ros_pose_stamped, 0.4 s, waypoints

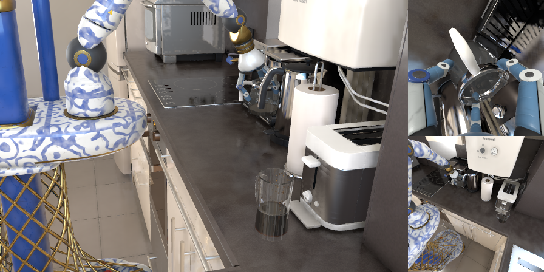R 611 -5 118, 44 1 -90, 90 0 44, 91, tips 0 -54 147, 46 25 147, -47 26 147. Camera 54 -1245 495, 26 89 -38, 96 -27 2
pose: {position: {x: 0.6114, y: -0.0045, z: 0.1180}, orientation: {x: 0.688, y: 0.690, z: 0.161, w: 0.156}}
gripper: {position: 0.0907}
thumb: {thumb_x: 0.0000, thumb_y: -0.0536, thumb_z: 0.1467}
index: {index_x: 0.0460, index_y: 0.0252, index_z: 0.1466}
middle: {middle_x: -0.0472, middle_y: 0.0263, middle_z: 0.1468}

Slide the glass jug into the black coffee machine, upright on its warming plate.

pose: {position: {x: 0.6308, y: -0.0048, z: 0.1169}, orientation: {x: 0.688, y: 0.689, z: 0.163, w: 0.157}}
gripper: {position: 0.0763}
thumb: {thumb_x: 0.0000, thumb_y: -0.0247, thumb_z: 0.1417}
index: {index_x: 0.0031, index_y: 0.0059, index_z: 0.1336}
middle: {middle_x: -0.0032, middle_y: 0.0073, middle_z: 0.1328}
